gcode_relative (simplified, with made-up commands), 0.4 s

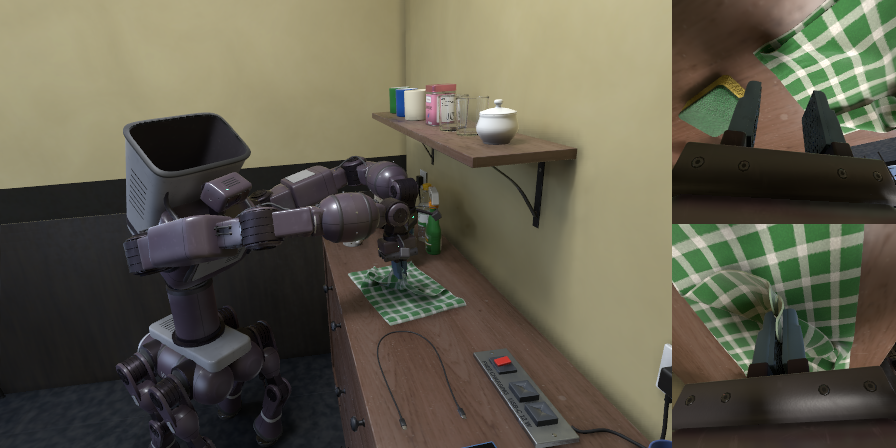R 805 181 969, 9 2 -100, -60 -80 -7, 3. L 704 387 968, 1 0 -100, 18 -98 1, 41. Camera 1368 -771 1509, -60 73 -33, 79 62 -6

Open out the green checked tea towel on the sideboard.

T1 G91 G1 X0.3 Y0.0 Z1.2 A0.0 B0.0 C0.0 S0.0
